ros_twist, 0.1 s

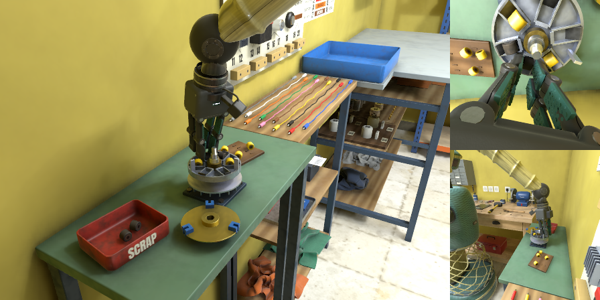R 781 -219 940, 18 -12 -98, 58 82 1, 17. Camera 473 424 1294, 33 -83 -46, -93 -37 -1

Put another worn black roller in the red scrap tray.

twist: {linear: {x: 0.001, y: -0.002, z: -0.004}, angular: {x: 0.00, y: 0.00, z: 0.00}}
gripper: {position: 0.000}
